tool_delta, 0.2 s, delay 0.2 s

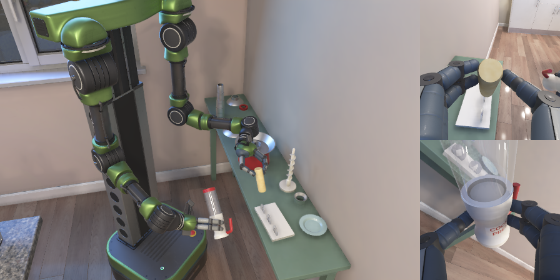R 14 995 830, 96 27 9, 27 -75 -60, 39, tips 0 -28 145, 12 28 146, -12 28 146. L 179 868 996, 35 25 -90, -94 8 -34, 27, tips 0 23 145, 12 -22 146, -12 -22 146. Base. Camera 1806, -1 58 81, 100 1 0

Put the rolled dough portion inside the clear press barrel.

R500500500500500500485t500532487i500474491m500475492 L517590437482526516485t500497499i500502499m500503499 B500500500
